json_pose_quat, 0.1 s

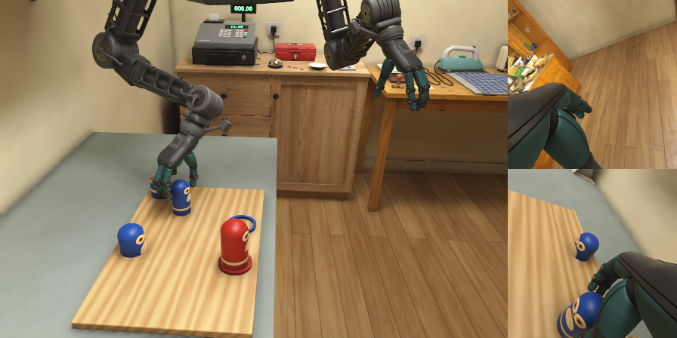R 277 -346 890, -1 1 -100, 22 -97 -1, 62, tips 15 8 124, 23 85 125, 6 85 125, -10 41 66. L 490 146 1104, 0 0 -100, -100 0 0, 96, tips 15 12 123, 21 -106 124, 4 -106 125, -13 -107 122. Base. Camera 1117 -647 1405, -75 47 -47, 52 85 1
{"right": {"position": [0.277, -0.346, 0.890], "rotation": [0.004, -0.994, -0.113, 0.002], "gripper": 0.062, "thumb": [0.015, 0.008, 0.124], "index": [0.023, 0.085, 0.125], "middle": [0.006, 0.085, 0.125], "ring": [-0.010, 0.041, 0.066]}, "left": {"position": [0.490, 0.146, 1.104], "rotation": [0.000, -0.707, 0.707, 0.000], "gripper": 0.096, "thumb": [0.015, 0.012, 0.123], "index": [0.021, -0.106, 0.124], "middle": [0.004, -0.106, 0.125], "ring": [-0.013, -0.107, 0.122]}, "base": [0.000, 0.000, 0.000]}

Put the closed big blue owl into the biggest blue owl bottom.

{"right": {"position": [0.277, -0.345, 0.890], "gripper": 0.055, "thumb": [0.015, 0.013, 0.124], "index": [0.023, 0.080, 0.125], "middle": [0.006, 0.080, 0.125]}}
